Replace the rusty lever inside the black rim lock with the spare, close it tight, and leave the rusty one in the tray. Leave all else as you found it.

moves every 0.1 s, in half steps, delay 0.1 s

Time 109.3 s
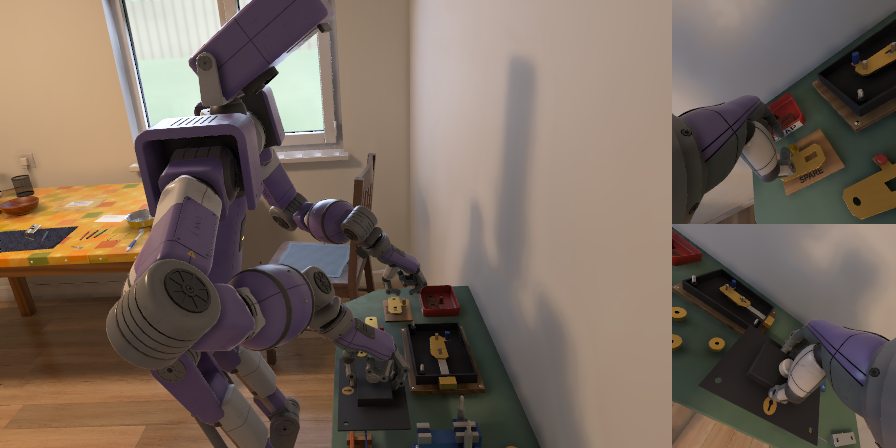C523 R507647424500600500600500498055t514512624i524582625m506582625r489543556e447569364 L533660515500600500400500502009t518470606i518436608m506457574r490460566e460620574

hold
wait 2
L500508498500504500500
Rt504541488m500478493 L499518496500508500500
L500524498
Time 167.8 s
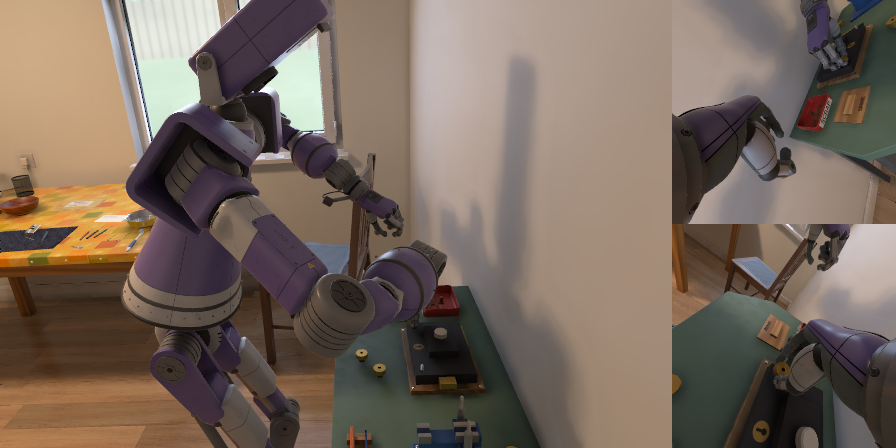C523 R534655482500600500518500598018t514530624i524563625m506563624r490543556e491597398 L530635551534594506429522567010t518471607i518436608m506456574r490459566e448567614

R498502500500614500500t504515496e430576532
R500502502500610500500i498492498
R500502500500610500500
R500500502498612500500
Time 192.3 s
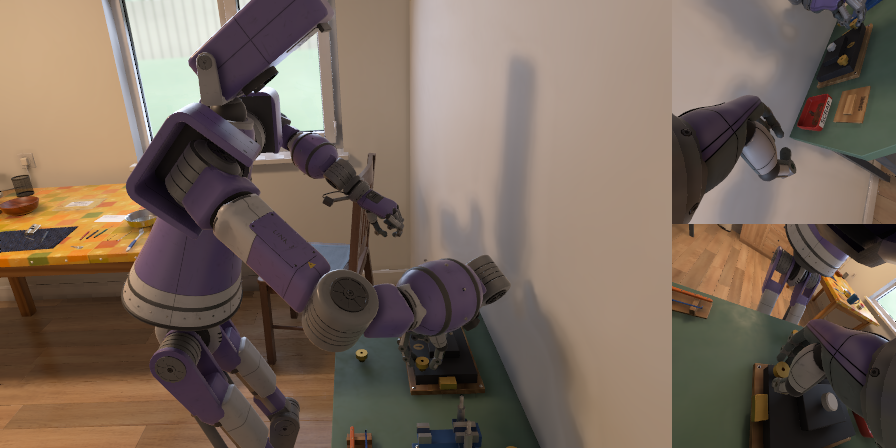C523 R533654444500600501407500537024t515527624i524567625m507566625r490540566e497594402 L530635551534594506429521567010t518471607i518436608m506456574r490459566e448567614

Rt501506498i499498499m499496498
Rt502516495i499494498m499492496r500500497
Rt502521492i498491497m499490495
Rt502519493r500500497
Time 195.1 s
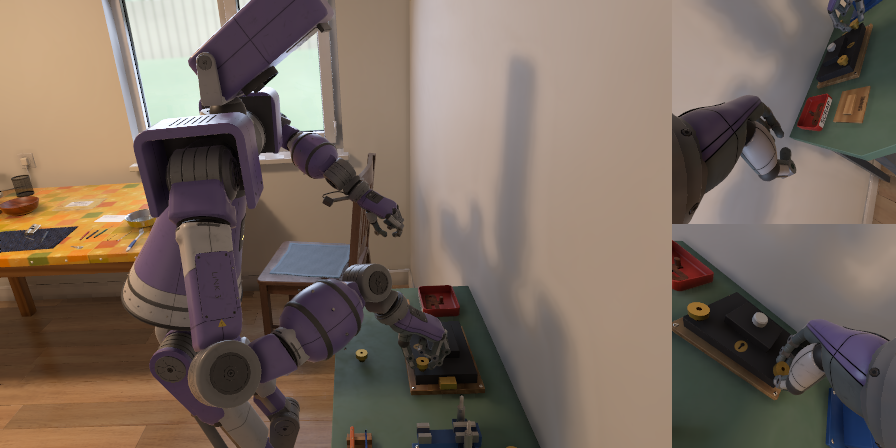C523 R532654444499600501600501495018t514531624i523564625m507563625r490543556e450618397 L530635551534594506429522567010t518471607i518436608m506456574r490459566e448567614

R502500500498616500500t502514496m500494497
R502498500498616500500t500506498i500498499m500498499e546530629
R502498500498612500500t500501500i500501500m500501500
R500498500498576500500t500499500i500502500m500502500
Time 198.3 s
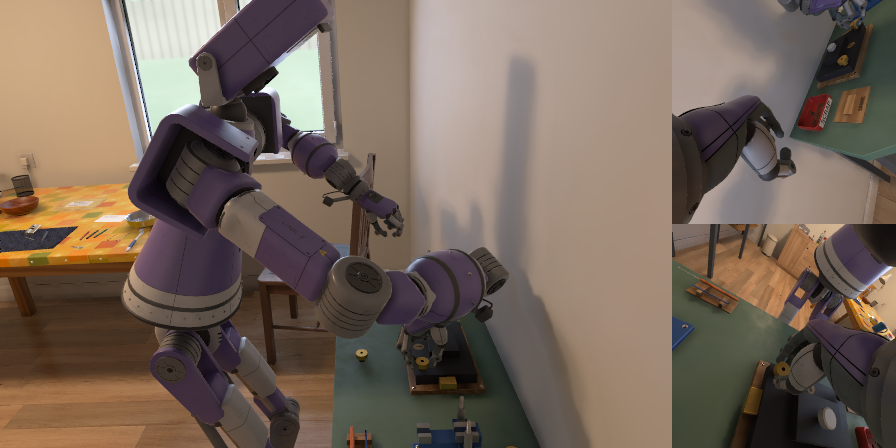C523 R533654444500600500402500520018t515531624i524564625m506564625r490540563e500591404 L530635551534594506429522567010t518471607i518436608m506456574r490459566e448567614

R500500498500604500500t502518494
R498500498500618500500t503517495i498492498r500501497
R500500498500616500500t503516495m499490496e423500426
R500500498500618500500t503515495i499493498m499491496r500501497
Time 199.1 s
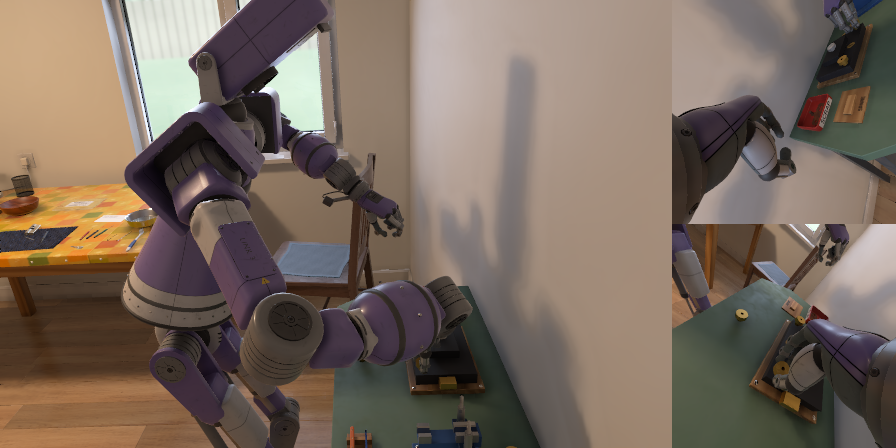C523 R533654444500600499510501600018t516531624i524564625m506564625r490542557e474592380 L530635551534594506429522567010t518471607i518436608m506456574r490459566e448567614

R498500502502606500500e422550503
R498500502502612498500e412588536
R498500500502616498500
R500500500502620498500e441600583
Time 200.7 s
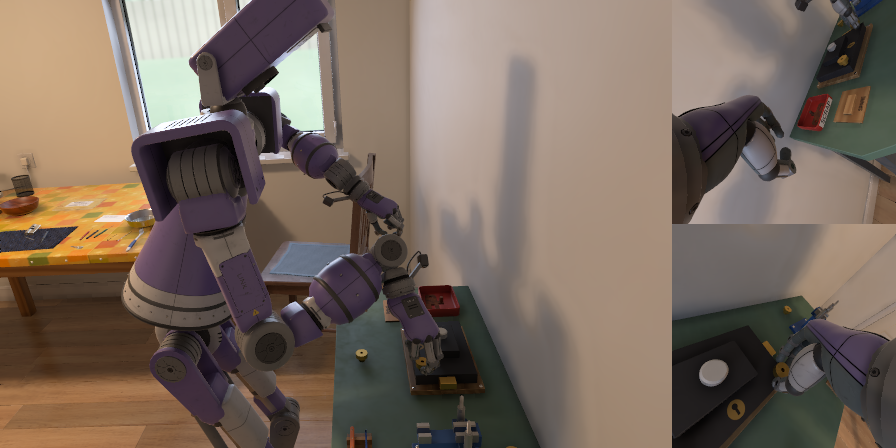C523 R533654444500600500546500411025t515527625i524566625m506566625r490543556e457630433 L530635551534594506429522567010t518471607i518436608m506456574r490459566e448567614

R498498500500382500500
R498498500500382500500t500499500m500501500r500499503
R500498500502382500500r500499505
R500498500502382500500r500499505e510412369
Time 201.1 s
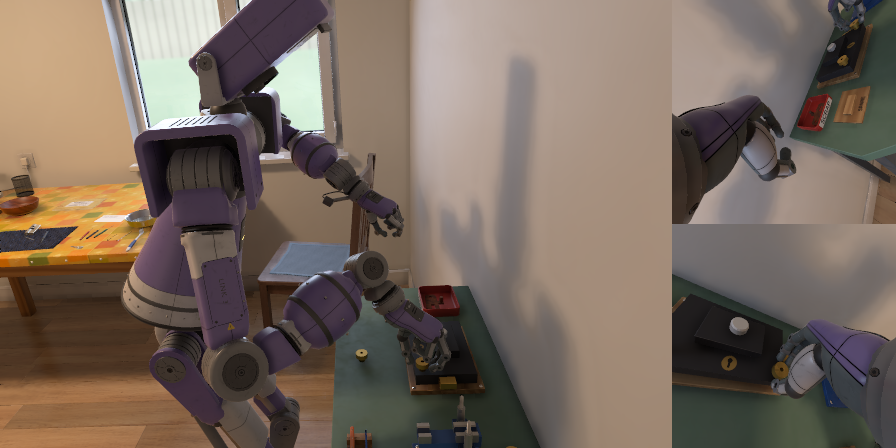C523 R533654444500600499596500474030t516524624i524569625m506569625r490543556e450623406 L530635551534594506429522567010t518471607i518436608m506456574r490459566e448567614

R498498500502382500500r500499506
R498500500502384502500r500499505
R500500500504390501500r500499504
R502496498504394501500e571422460
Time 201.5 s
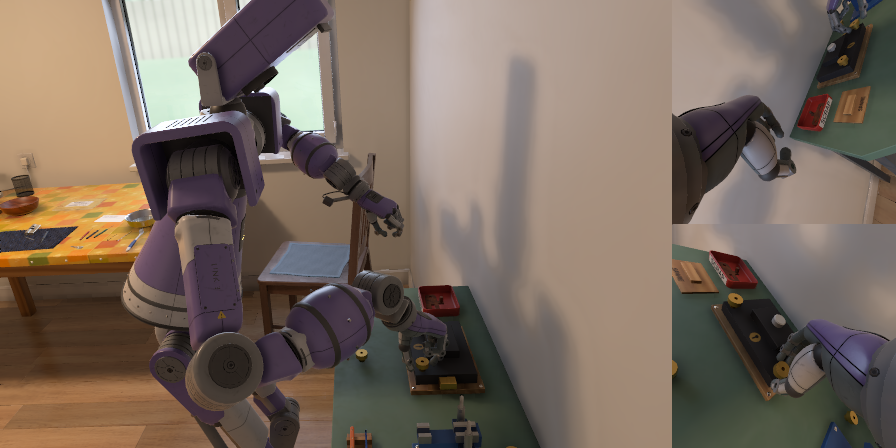C523 R532654444500600498584501555031t516524624i524569625m506570625r490541564e455605383 L530635551534594506429522567010t518471607i518436608m506456574r490459566e448567614

R503496495502394500500e576442483
R505496495502390500500
R502498502502386502500
R503498504502384502500
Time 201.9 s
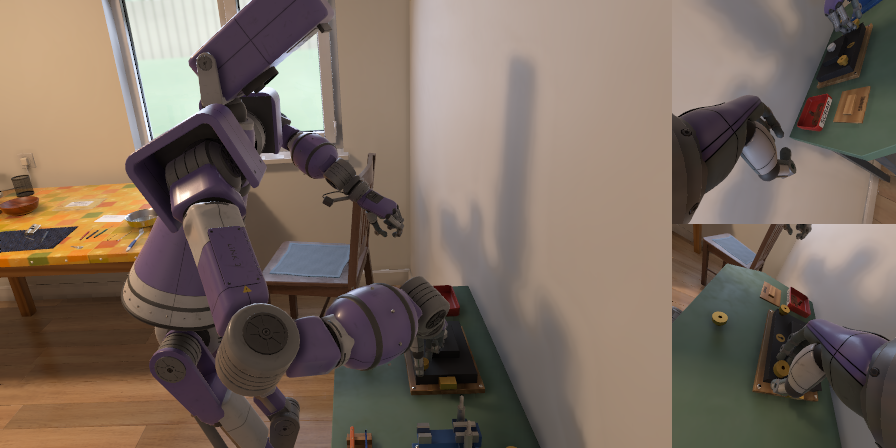C523 R533654443500600498522502597031t516524624i524569625m506570625r490540566e470594380 L530635551534594506429522567010t518471607i518436608m506456574r490459566e448567614

R502498502502384502500
R500498502502384502500
R501500504500384500500t499502500i499498500m500498500
R500502502498384500500t499505500i499495500m500495500
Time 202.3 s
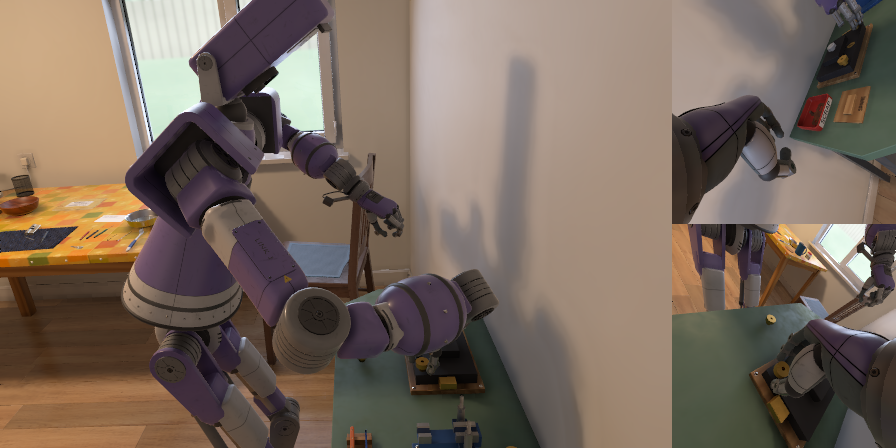C523 R533654444500600500442500582031t516524624i524569625m506570625r490540566e487596392 L530635551534594506429521567010t518471607i518436608m506456574r490459566e448567614

R502500502498390500500m500495500e567472559
R502498502498426500500t500505500i500495500m500495500
R502498500498470500500i500499499m500498499
Rt501512497i499494498m500494497r500500499
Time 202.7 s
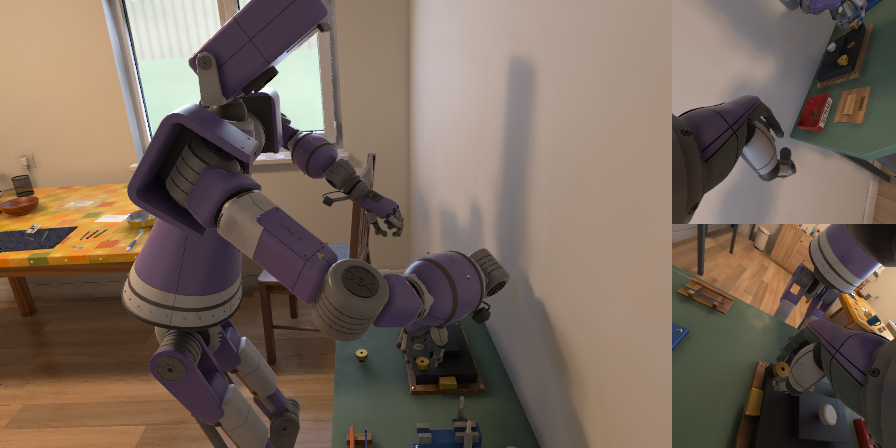C523 R533654444501600500403500523022t515529624i524566626m506566626r490540566e499592404 L530635551534594506429522567010t518471607i518436608m506456574r490459566e448567614

Rt502522492i498489496m499489495r500500497
R500500498500506500500t503526490i498487496m499487495
R500500498500542500500t502523491r500500497e484498474
R498500498500586500500t501516495i499490498m500490497r500500497
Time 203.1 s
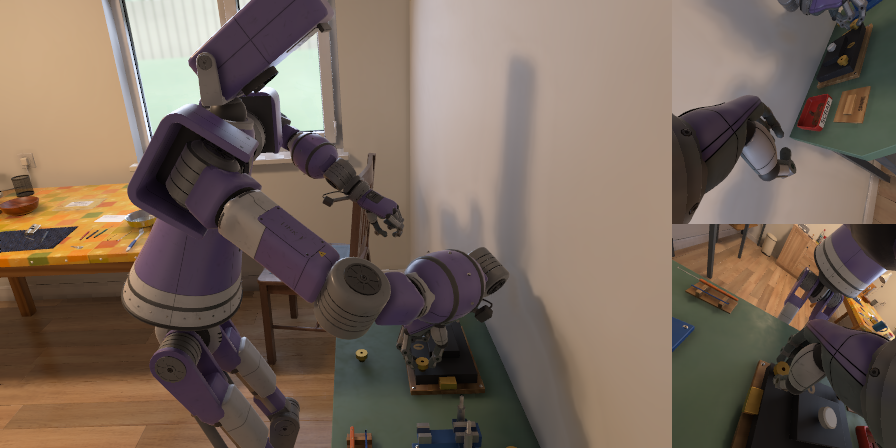C523 R533654444500600500402500521018t515532624i523565625m505565625r490540563e499592404 L530635551534594506429522567010t518471607i518436608m506456574r490459566e448567614

R498500498500608500500t502517494m500490496
R498500500502616500500t503519494i499490497m500489496r500500497
R500500500502616500500t504518494
R500500500502616500500t504517494i499491497m500490496r500501497e418492431
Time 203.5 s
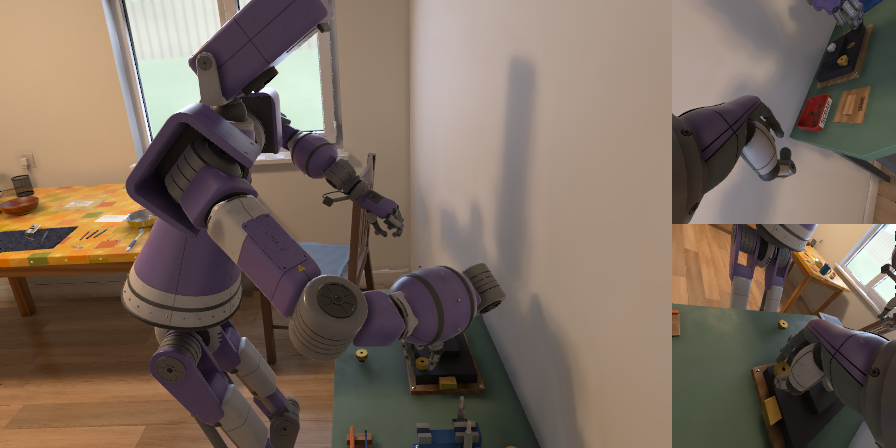C523 R533654444500600499439501580018t513531624i524564625m505564625r490540560e489594392 L530635551534594506429522567010t518471607i518436608m506456574r490459566e448567614

R500500498500614498500t503515495i498492498m500492497
R500502498500610498500t503514496i498493498r500501498
R500502500502610500500t503513496r500501499e430494461
R498500500502606500500t502513496r500501499e427524484
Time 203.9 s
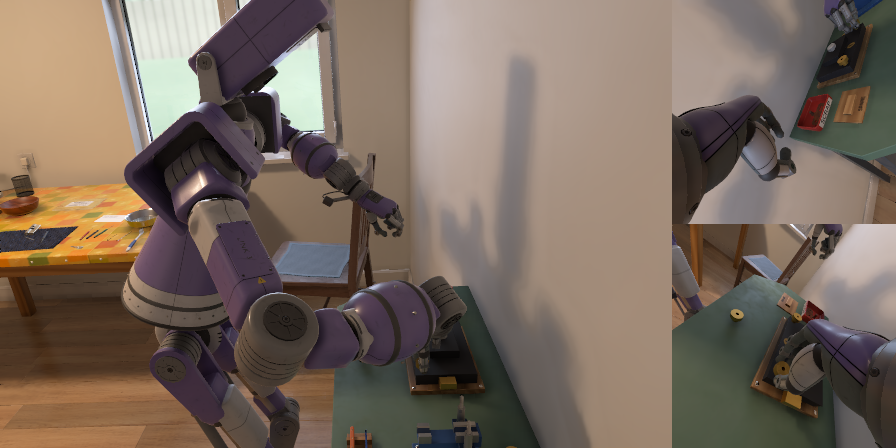C523 R533655444500600499518501598018t514531624i524564625m506564625r490541557e472591379 L530635551534594506429522567010t518471607i518436608m506456574r490459566e448567614

R499500504502606498500r500501499e418568517
R500502502500612498500e418594548
R500500500500614498500t503516495
R500500498500620498500
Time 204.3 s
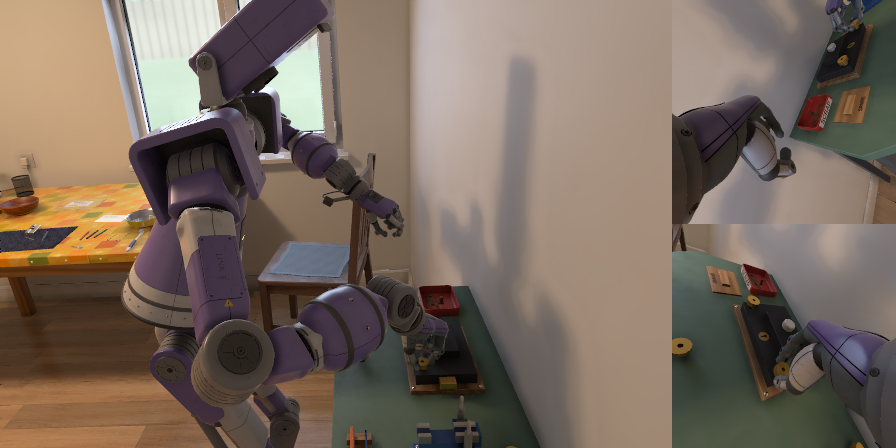C523 R532655444499600500581501559018t514531624i523563625m506564625r490543556e457602381 L530635551534594506429522567010t518471607i518436608m506456574r490459566e448567614

R502500498498616498500t503517495i499492498
R502500498498616498500
R502500500498618500500
R502500500498616500500t502516495
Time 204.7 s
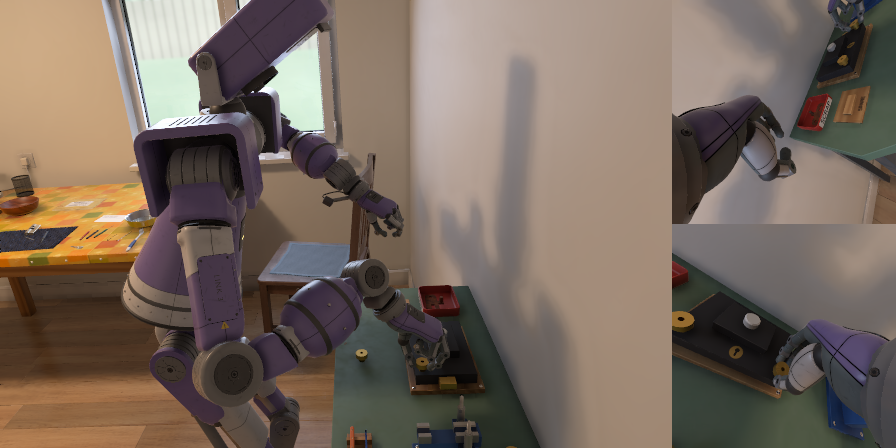C523 R532655444500600501597500477018t515530624i524563625m506563625r490543556e450621403 L530635551534594506429522567010t518471607i518436608m506456574r490459566e448567614

R502500500498616500500t501508498i499496499m500497499
R502500500498616500500t500501500i500501500m500501500
R500500500498584500500t500499500i500502500
R500500500498538500500i500503500m500502500
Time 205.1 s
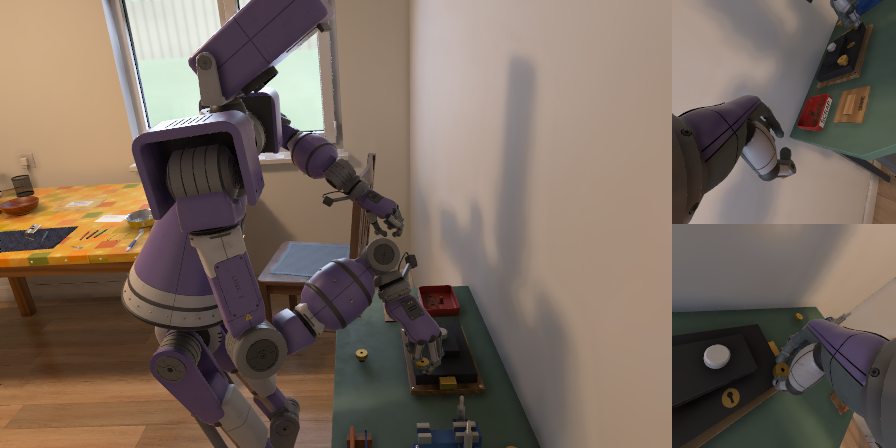C523 R533655444500600501547501412020t514529624i524563625m506563625r490543556e457629432 L530635551534594506429522567010t518471607i518436608m506456574r490459566e448567614

R500500498498480500500t501498500i500503500m500502500
R500498498498426500500t501497500i500503500m500504500e469498424
R500498498500394500500t501497500i500503500m500504500
R498498500500384500500t500497499e457474367
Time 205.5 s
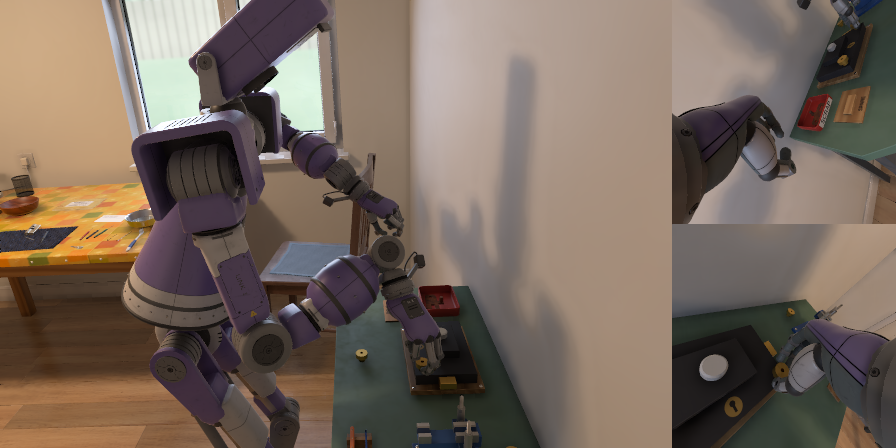C523 R533654444500600500552499415026t515526624i524567625m506566625r490543556e456629430 L530635551534594506429522567010t518471607i518436608m506456574r490459566e448567614

R498498502500384500500t500499500r500500501
R498500502500382502500i500501500r500498505
R498500500502382502500r500499505
R498498500504384501500m501501500r500499505
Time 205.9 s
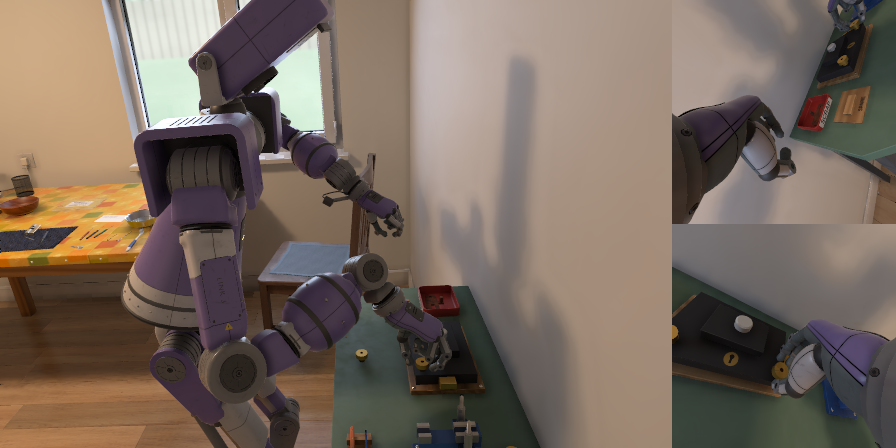C523 R533654444500600498598500482030t515524624i524569625m506569625r490542557e450621403 L530635551534594506429522567010t518471607i518436608m506456574r490459566e448567614

R500498500502382500500r500499505
R500498500502386500500r500499505
R500498500504390501500e570406440
R502498498504390501500e583412460
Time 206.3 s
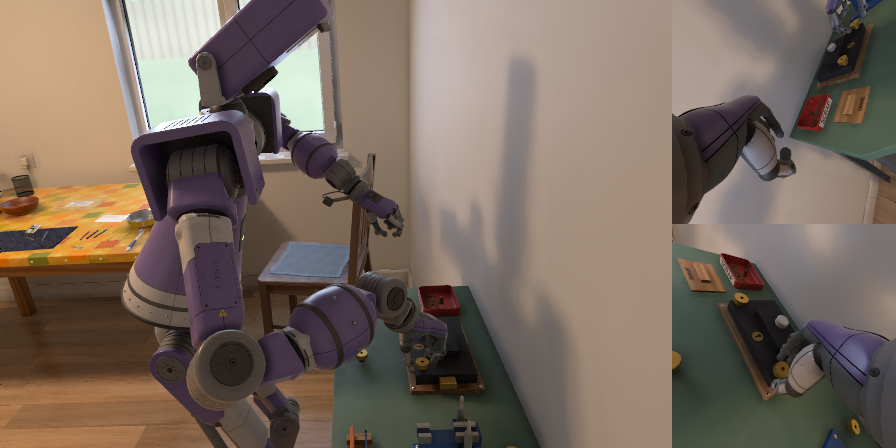C523 R532655444500600498580501561031t515524624i524570625m507570625r490540564e456604382 L530635551534594506429522567010t518471607i518436608m506456574r490459566e448567614

R505498493502392500500
R506496497502390500500e574488526
R503496504504384501500
R502498502502384502500
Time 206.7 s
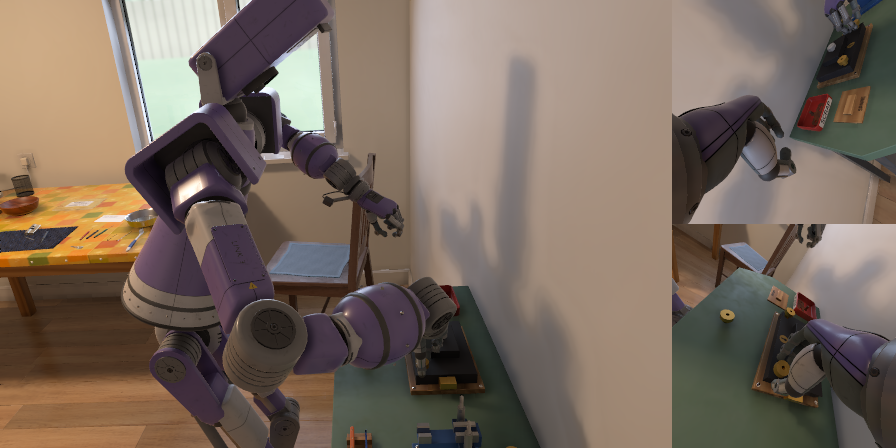C523 R533654443501600499502501600031t515524624i524570625m507570625r490540566e477593383 L530635551534594506429522567010t518471607i518436608m506456574r490459566e448567614

R500500502500384502500
R500500502500384500500
R501500504500382500500t500505500i500495500m500495500
R501500504498384502500e570486569
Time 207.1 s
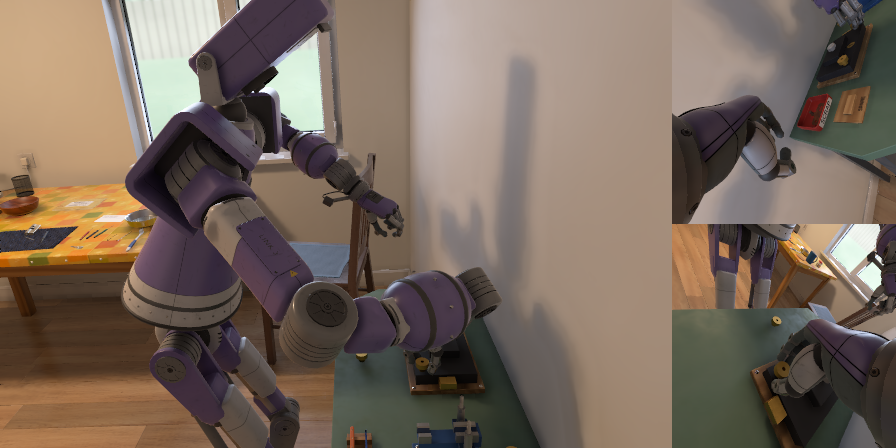C523 R533654444501600500434500575031t515524624i524570625m507570625r490540566e489594393 L530635551534594506429521567010t518471607i518436608m506456574r490459566e448567614

R502500502498406502500t500505500i500495500m500495500e556478551
R502500500498448500500i500499500m500499500
Rt501513496i499494498m499494498r500500499
Rt502525491i498488496m499488495r500500497
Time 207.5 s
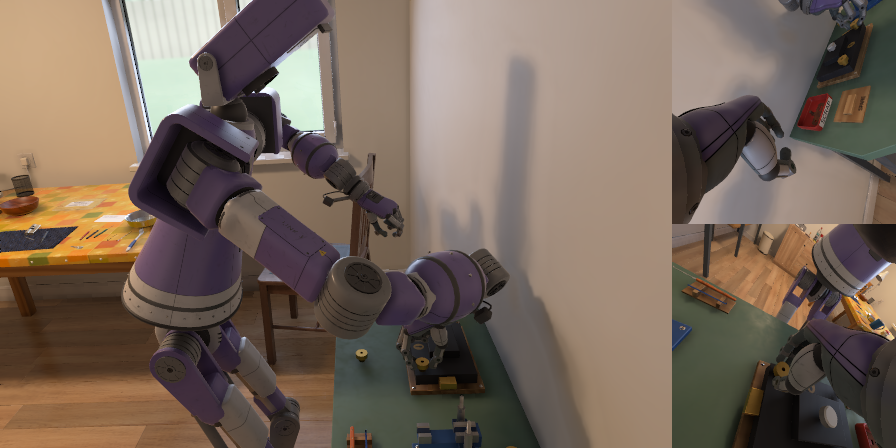C523 R533655444500600500402500521022t515529625i524565625m507566625r490540566e500591403 L530635551534594506429522567010t518471607i518436608m506456574r490459566e448567614

Rt503528488i498486495m499486494
R500500500500522500500t503525490i498488496m500488494r500500497
R498500500500564500500t503523491m500488495r500500497
R498500498500600500500t502515495i498491498m500491497
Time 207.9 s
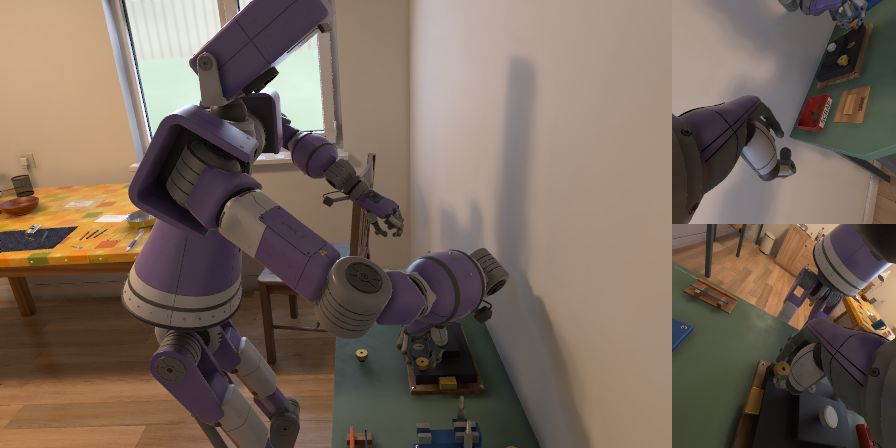C523 R533655444500600500403500526017t515532623i524564625m506564625r490540563e499592403 L530635551534594506429522567010t518471607i518436608m506456574r490459566e448567614

R498500498502614500500i498492498m500492497r500500497
R498500498502616500500t502516495m500491497e425500426
R500500500502614500500t502517495r500501497
R500500500500616500500t502518494i499491497
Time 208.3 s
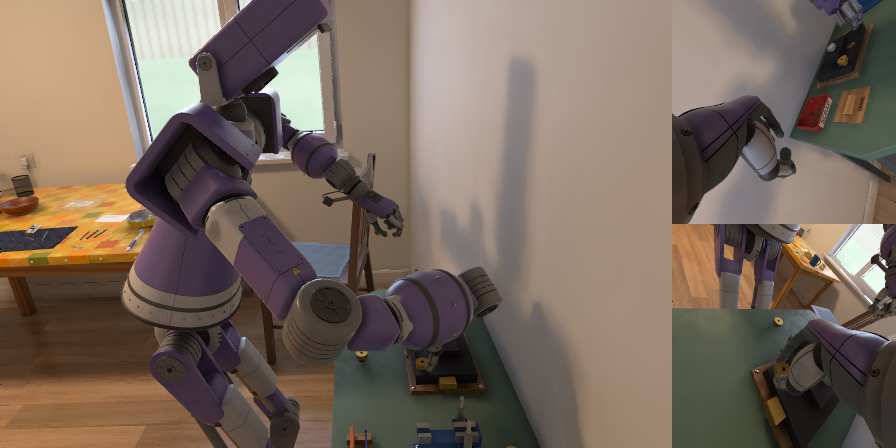C523 R533655444500600499448500585018t515531624i523564625m506564625r490541559e487593390 L530635551534594506429522567010t518471607i518436608m506456574r490459566e448567614

R500500498500612498500
R500500498500608498500t501516495r500501499
R500500500502604498500e432504473
R498500502502600498500e427540498
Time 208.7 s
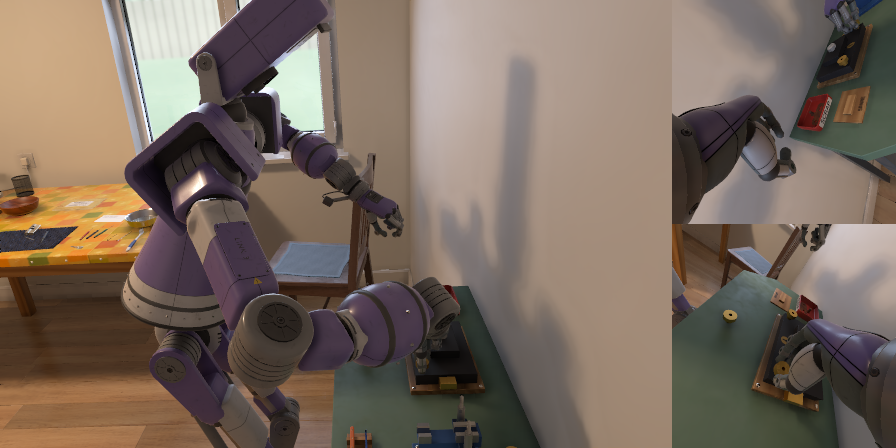C523 R532655444499600499527502596018t515532624i524564625m506564625r490542557e471591378 L530635551534594506429522567010t518471607i518436608m506456574r490459566e448567614

R498500502502606498500e417580530
R500500502500614500500e425598555
R502500500500616500500t502516495i498493498m500492497r500501499
R502500500500616498500
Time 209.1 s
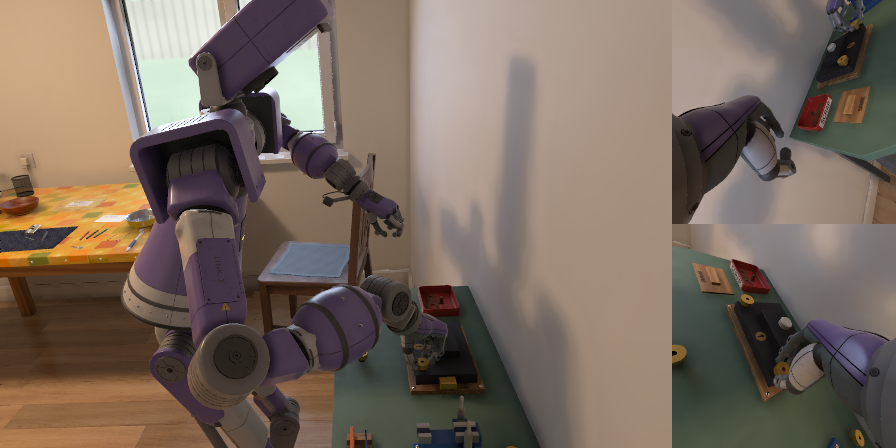C523 R532655444499600500586501550018t514531624i524563625m506564625r490542556e455604383 L530635551534594506429522567010t518471607i518436608m506456574r490459566e448567614

R502500498498616498500
R502500498498618500500
R502500500498616500500t500513496i499493498m499494497
R502500500498612500500t500508498i499496499m500496499
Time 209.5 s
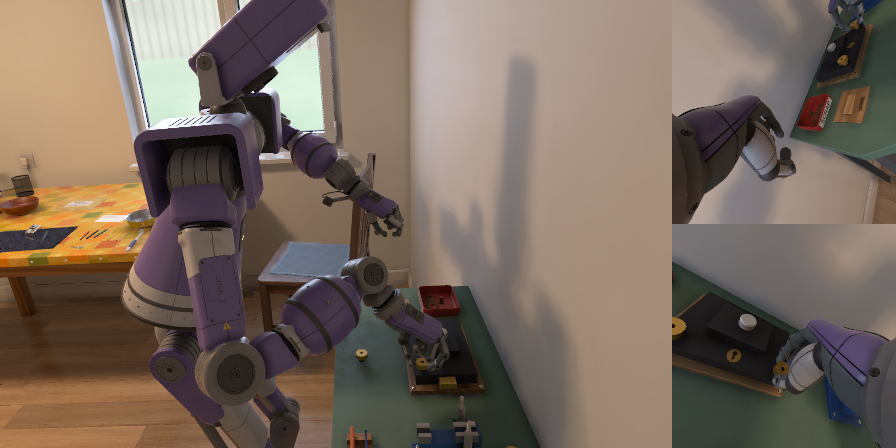C523 R532655444500600501595501468018t516531624i524564625m507564625r490543556e451623406 L530635551534594506429522567010t518471607i518436608m506456574r490459566e448567614

R502500500498616500500t500503500i500499500m500499500e546526629
R502500498498608500500t501500500i500501500m500501500
R500500500496568501500t501500500i500502500m500502500
R500500500498516500500t501500499i500503500m500502500
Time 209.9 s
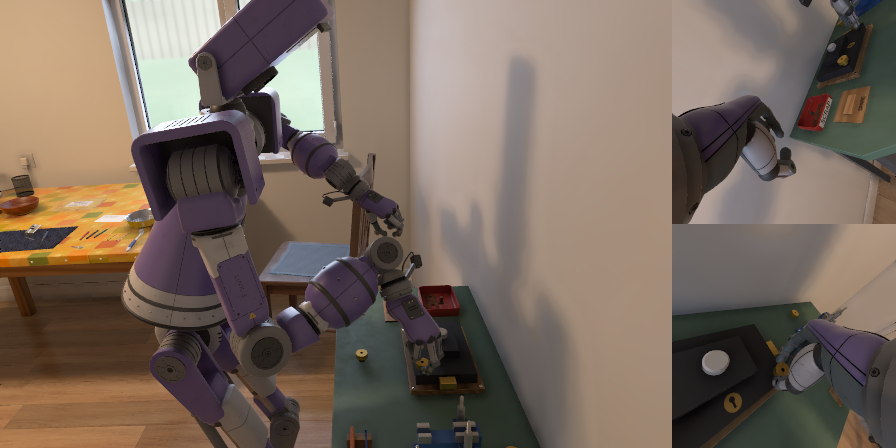C523 R533655444500600501535501406021t515528625i524564625m506565625r490543556e460629435 L530635551534594506429522567010t518471607i518436608m506456574r490459566e448567614

R500498498500456500500t501499499i500503500m500503500
R500498498500410500500t500497500i500504500m500504500
R498498498500388500500t500497500i500502500m500503500
R498498500500382500500
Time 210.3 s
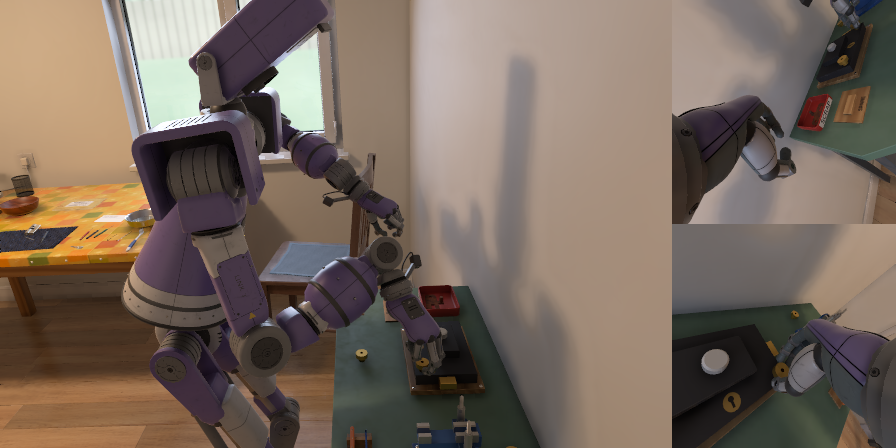C523 R533654444500600500559500419026t516527624i524568625m506568625r490543556e456629427 L530635551534594506429522567010t518471607i518436608m506456574r490459566e448567614

R498498500500380500500r500499501e471450361
R498500500502384500500r500498505
R498498500502382500500t499499500i500501500r500497506
R498498502502382500500r500498506
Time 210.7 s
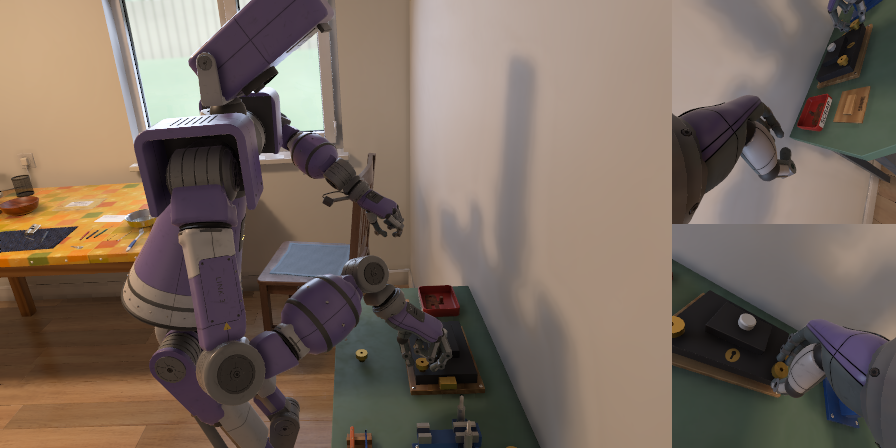C523 R532655444499600499599500490030t516525624i524569625m506569625r490542557e450620400 L530635551534594506429522567010t518471607i518436608m506456574r490459566e448567614

R500498500502384500500r500499505
R500498498502386502500r500500504
R502498498504392501500e567422456
R502498498504398499500e572438478
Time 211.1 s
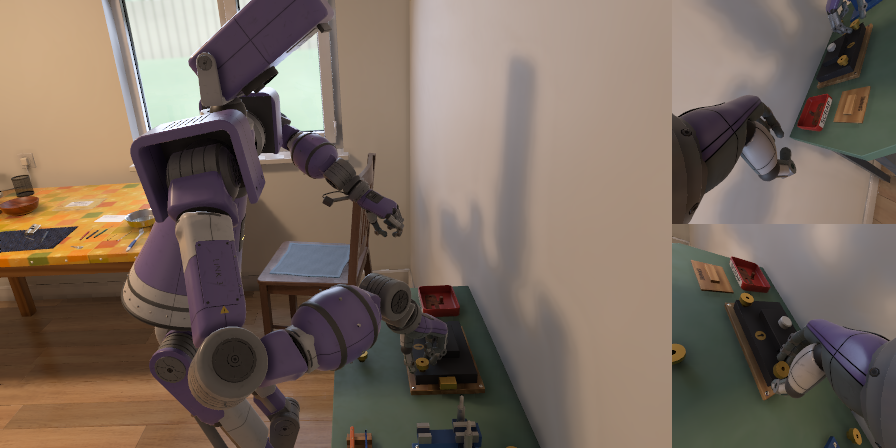C523 R532655444499600498568502573031t515524624i524570625m506569625r490540565e461598380 L530635551534594506429522567010t518471607i518436608m506456574r490459566e448567614

R504496497502396500500r500500501
R502498500502388502500
R502496502502386502500
R502498502502384500500
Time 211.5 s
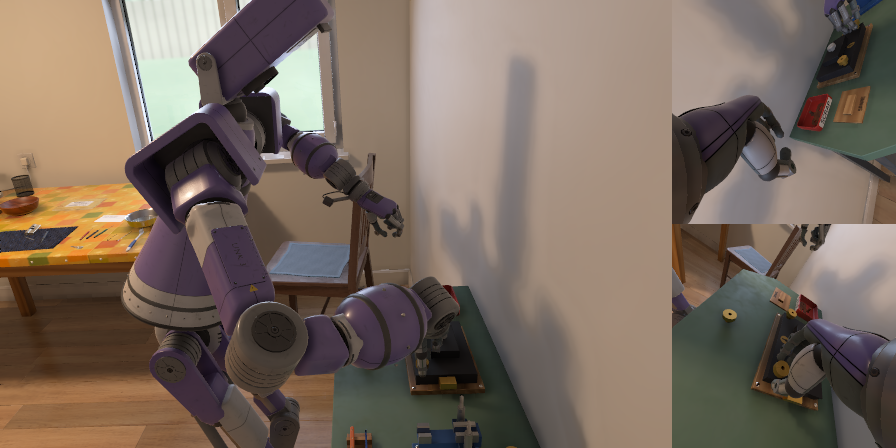C523 R533655443500600498508502600031t515524624i524570625m506569625r490540566e472595382 L530635551534594506429522567010t518471607i518436608m506456574r490459566e448567614

R500498502502386500500
R501500504500384502500
R501500504500382502500t500504500i500496500m500495500e580486570
R500502502498384500500e571474563
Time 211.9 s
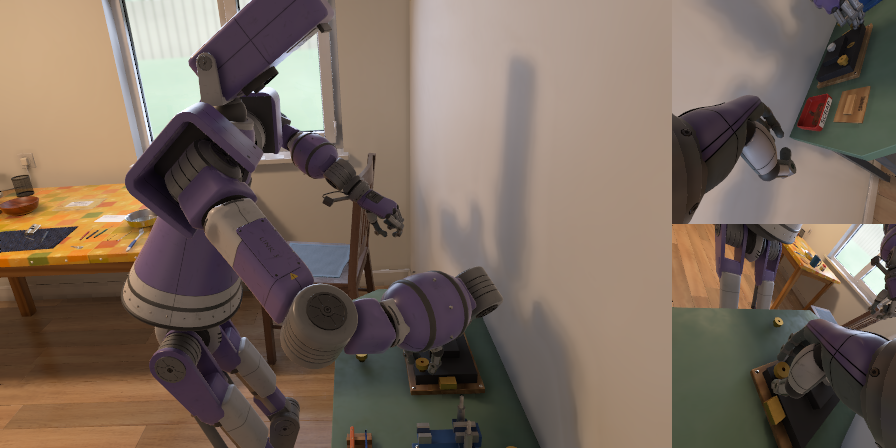C523 R533655444501600500431500572031t515524624i524570625m506569625r490540566e489596395 L530635551534594506429521567010t518471607i518436608m506456574r490459566e448567614

R502500500498412500500t500504500i500496500m500495500e552470543
R502498500498460500500t500504500i500496500m500499500
Rt500499500i499500500
Rt501509498i499496499m500494498r500500499
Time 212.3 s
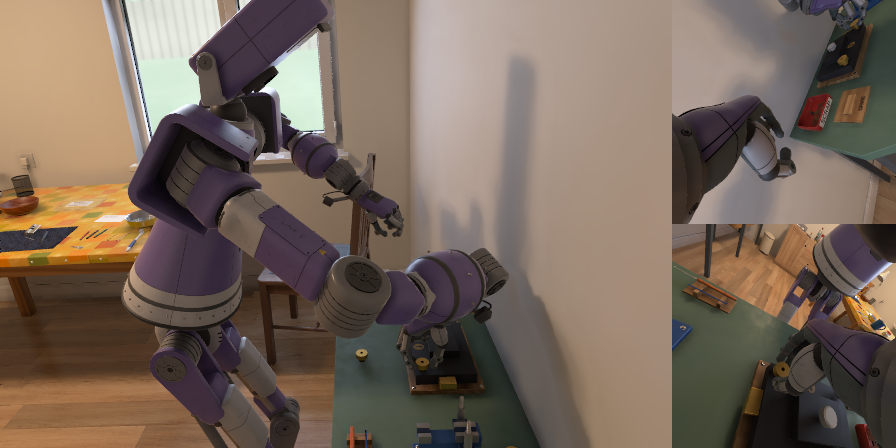C523 R533655444500600500402500521022t515528624i524566625m506565626r490540566e500591404 L530635551534594506429522567010t518471607i518436608m506456574r490459566e448567614

Rt502521492i498490496m499488495r500500497
Rt503531487i498485494m499484492
Rt503528488i498486495m499484493r500500497
R500500500t503528488i498486495m500483493r500500497
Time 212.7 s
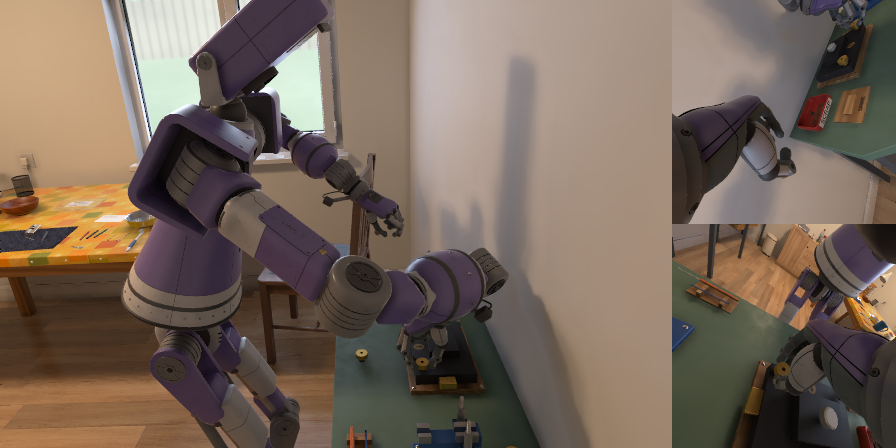C523 R533655444500600499402500520018t516531623i523563624m506564625r490540564e500591404 L530635551534594506429522567010t518471607i518436608m506456574r490459566e448567614

Rt502525490i499488496m500485494
R500500502t500518494i499491498m500488496r500500497
Rt499517494i499492498
Rt499515495i499493498m500490496r500501497
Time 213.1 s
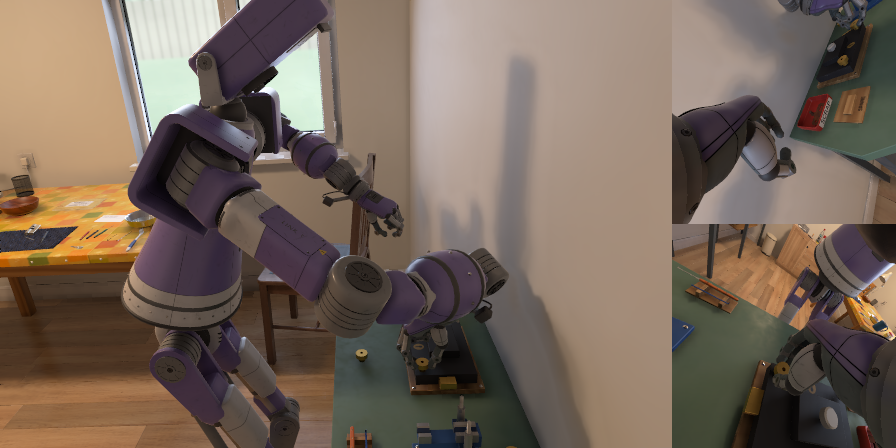C523 R533655444500600500402500521018t516531623i524563624m506564625r490540560e500591404 L530635551534594506429522567010t518471607i518436608m506456574r490459566e448567614

R500502500500510500500t499513496i499494498m500491496
R500502500500550500500t500512497m500492497r500501498
R500502498502590500500i499495499r500501498
R500502498502610500500t501515495i498493498m499490496
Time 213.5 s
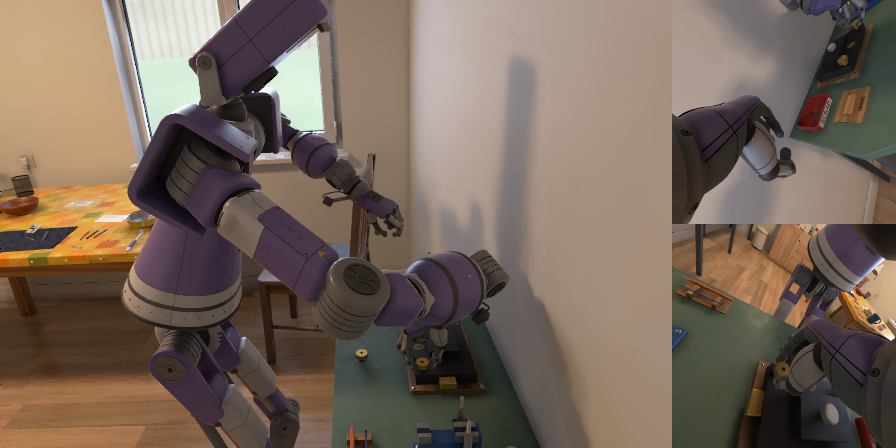C523 R533655444500600499406500535019t515530624i524563625m507564625r490541557e498592402 L530635551534594506429522567010t518471607i518436608m506456574r490459566e448567614

R500502498500616500500t501518494i498492498m499489496r500501499e430504429
R500502500500614500500t501520493i498491497m499488495r500501500
R500502500502616500500
R502500498502616498500
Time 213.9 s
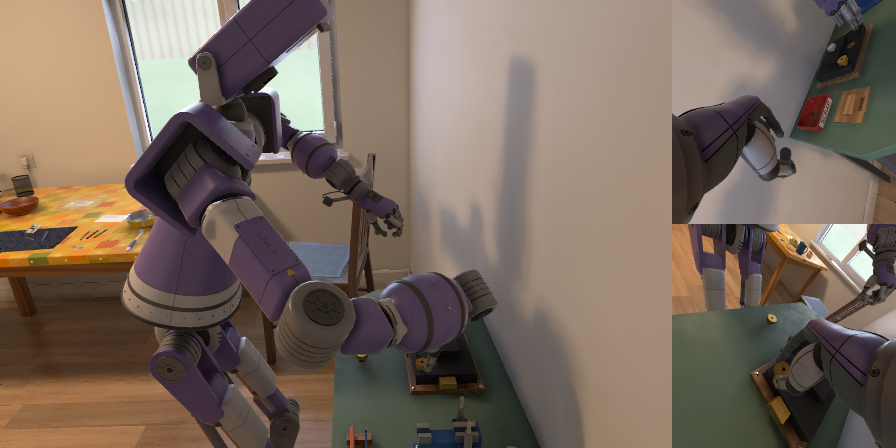C523 R533655444500600499460501592018t515531624i524563625m506564625r490542556e484593388 L530635551534594506429522567010t518471607i518436608m506456574r490459566e448567614

R502502498500616498500t501520493
R500502500500608500500t501521493i499490497m500488495e431496465
R500500502502606500500e424532490
R500502502502608498500e414574522
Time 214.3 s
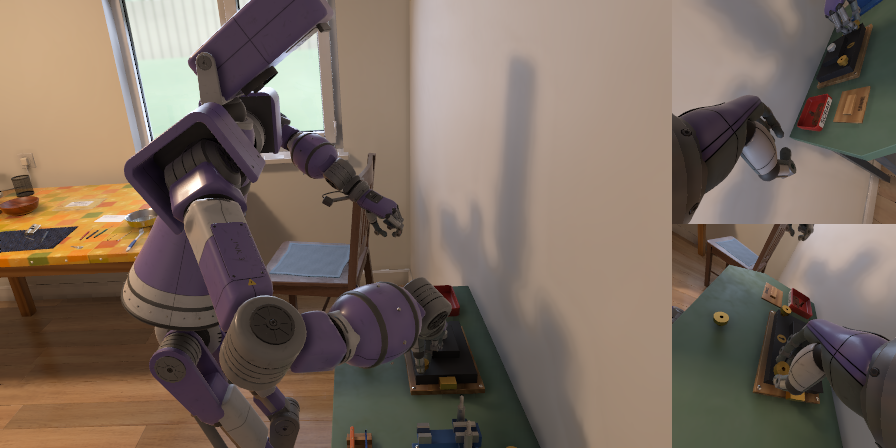C523 R532655444499600499539501592018t515531624i524564625m506564625r490543556e469592378 L530635551534594506429522567010t518471607i518436608m506456574r490459566e448567614

R500502500500612498500e422592547
R502500498500618498500t502520493i498493498m499489496
R504500497500616498500
R504500497498614498500t504518494
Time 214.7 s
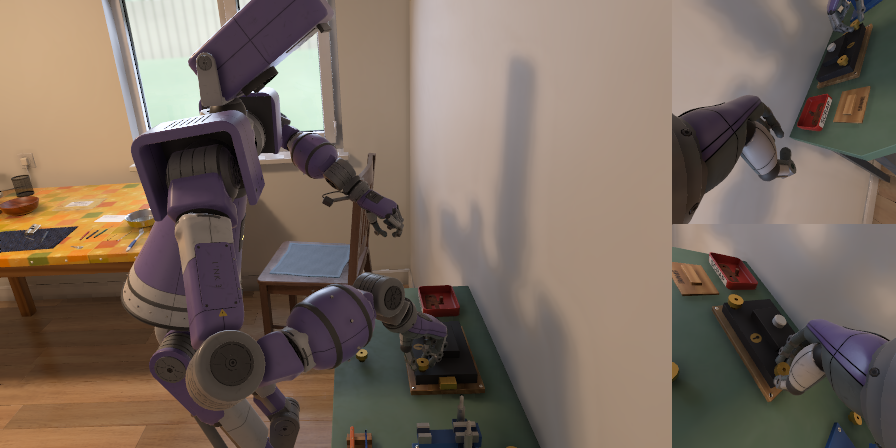C523 R532655445499600500593501536018t513531624i524562624m506565625r490543556e453608386 L530635551534594506429522567010t518471607i518436608m506456574r490459566e448567614

R502500498498610498500t505515495i498494498m500490496
R500500498498576498500t507517495
R500500498498530500500t508516495
R500500498
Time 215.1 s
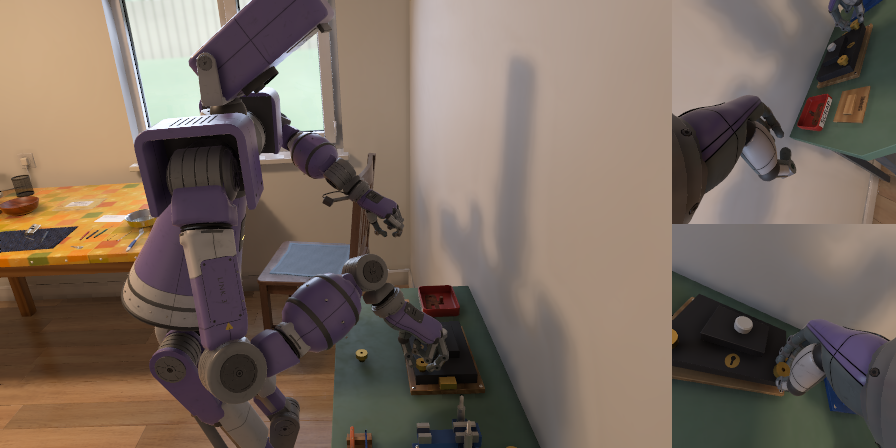C523 R533655444501600501594500465018t510531623i524563625m506564625r490543556e450624407 L530635551534594506429522567010t518471607i518436608m506456574r490459566e448567614

Rt509516495
Rt508513496i499495498m499493497
R500500498500496500500t503505499i499498499m500497499
R500500498500492500500t500499500i499500500m500501500
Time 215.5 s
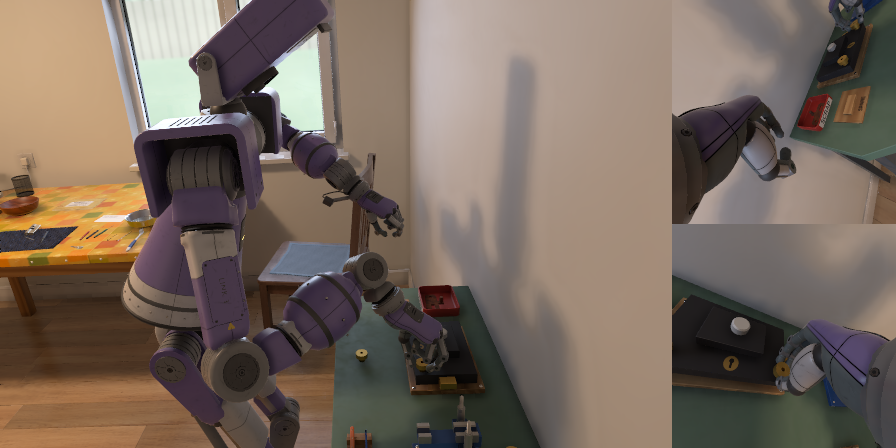C523 R532655444500600500593500463018t511531623i524563625m506564625r490543556e451624408 L530635551534594506429522567010t518471607i518436608m506456574r490459566e448567614

R500500500500490500500i500501500
R500500500500484500500t500498500i500501500m500502500
R500500500500452500500t500498500i500502500m500503500
R500500500500416500500t500496500i500503500m500504500
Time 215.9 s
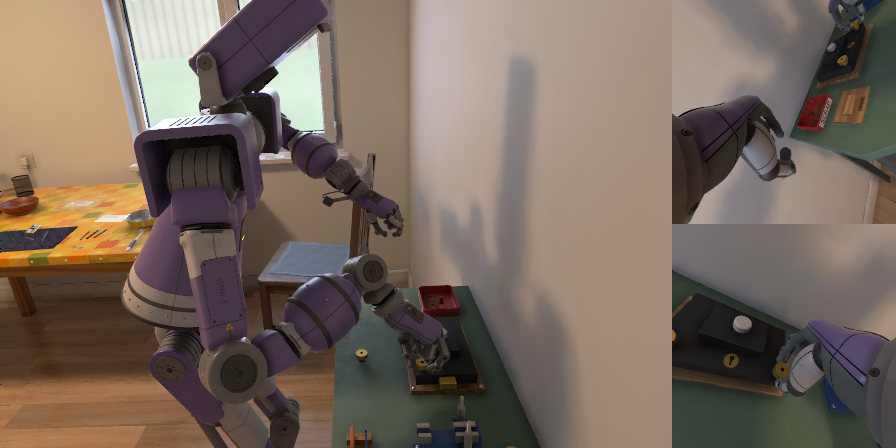C523 R532655444500600500595500470022t511529624i524565625m506565625r490543556e450623406 L530635551534594506429522567010t518471607i518436608m506456574r490459566e448567614

R500498498500398500500t500497500
R500498498500394500500t504502501i500499501m500498500r500497510
R500500500502394502500t504505501i500497501m500495500
R500500500502398502500i500496500
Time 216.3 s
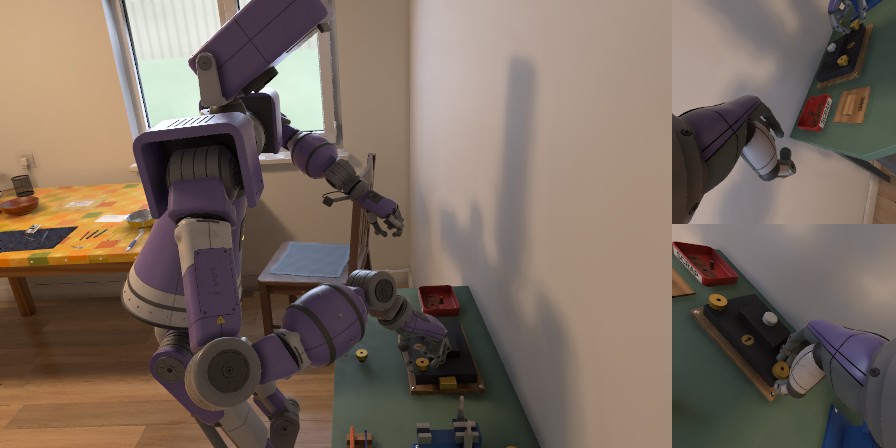C523 R532655444500600499593500537028t511526624i524568625m506568625r490542558e453609386 L530635551534594506429522567010t518471607i518436608m506456574r490459566e448567614

R504498497502432500500t502503499i500498499m500499499
R502498498502472500500t502511497i499495498m500496498r500501499
R500498500502494500500t502518494i498491497m499493497r500500497
Rm499493497
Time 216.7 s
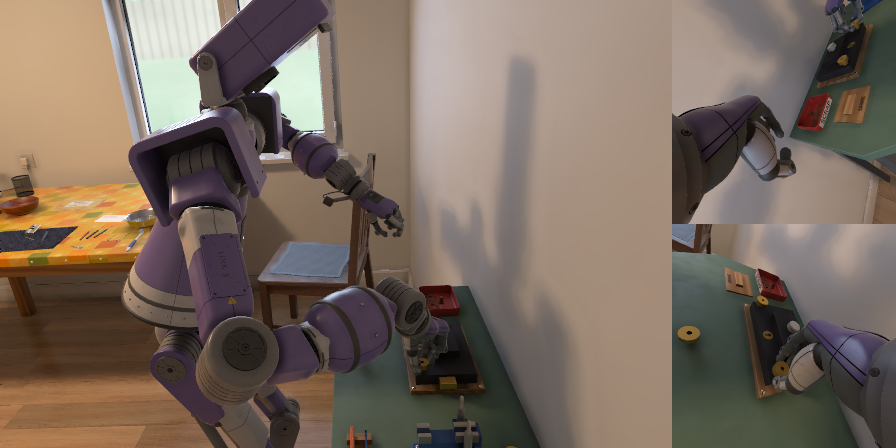C523 R533655444500600499564500577020t515530624i524565625m506565625r490540566e460599379 L530635551534594506429522567010t518471607i518436608m506456574r490459566e448567614

R500498500502504500500t501518494i499490497m500492497r500500497
R498500502500536500500t501518494i499489497m500491497r500500497e472532518
R499500504498580500500r500500497
R498500502500610500500t503520493i498489497m500490496r500500497e445586570
